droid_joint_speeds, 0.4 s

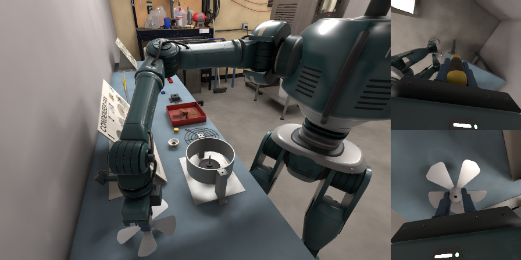R joints 92 36 -115 78 -84 67 86, 538 -236 75, 1 -1 -100, -71 -70 0, 27. L joints 121 59 -104 109 -71 97 124, 411 270 312, 0 0 -100, 96 -28 0, 29. Torso joints 438. Base. Camera 637 17 508, -62 -56 -56, -67 74 0

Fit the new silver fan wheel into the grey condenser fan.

[0.21, -0.28, 0.09, 0.38, 0.03, 0.16, 0.63, 1.00, -0.01, 0.00, 0.00, 0.00, 0.00, -0.01, 0.00, 1.00, 0.003, 0.000, 0.000, 0.000]
